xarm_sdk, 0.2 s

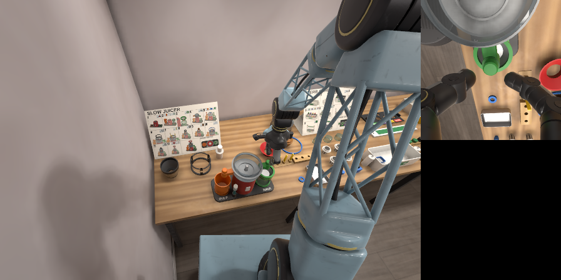R 547 -84 241, -7 -2 -100, 100 2 -7, 37, tips 0 -32 176, 30 122 159, 0 28 178, -30 121 160. Base. Camera 17 203 984, 65 -1 -76, -1 -100 0
arm.set_servo_cartesian([547.4, -83.9, 241.1, -176.1, 1.1, 91.2])
arm.set_gripper_position(208)
arm.move_thumb(0.0, -32.2, 175.7)
arm.move_index(30.3, 122.5, 159.1)
arm.move_middle(0.0, 28.4, 177.8)
arm.move_ring(-30.3, 120.8, 160.5)
base.move(0.0, 0.0, 0.0)

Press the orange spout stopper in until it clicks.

arm.set_servo_cartesian([548.4, -83.8, 262.0, -175.9, 1.1, 91.2])
arm.set_gripper_position(201)
arm.move_thumb(0.0, -30.4, 175.7)
arm.move_index(30.3, 123.6, 157.4)
arm.move_middle(0.0, 28.5, 177.7)
arm.move_ring(-30.3, 125.8, 156.5)
base.move(0.2, 0.0, 0.0)
